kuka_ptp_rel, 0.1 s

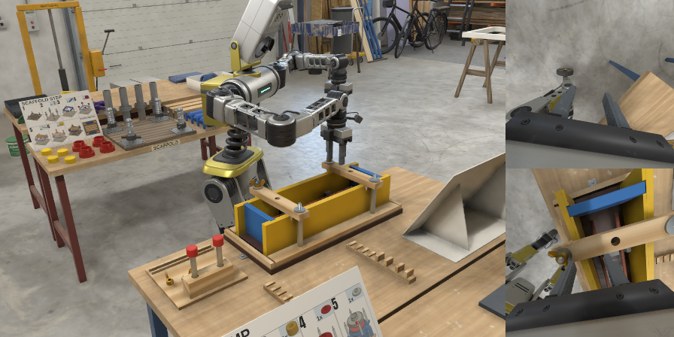R joints 83 26 -83 105 -95 95 19, 405 -58 990, 0 1 -100, 86 -52 0, 52. L joints 85 102 -77 130 -84 95 110, 269 399 1031, 0 0 -100, 99 -15 0, 50. Torso joints 449. Base. Camera 857 -1526 1604, -43 81 -39, 89 45 -5

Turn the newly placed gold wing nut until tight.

R: PTP_REL {A1 0.04, A2 -0.69, A3 -0.14, A4 1.50, A5 0.09, A6 0.34, A7 1.14}
R: GRIP(51.8)
L: PTP_REL {A1 0.02, A2 -0.01, A3 0.03, A4 0.06, A5 0.01, A6 0.04, A7 0.07}
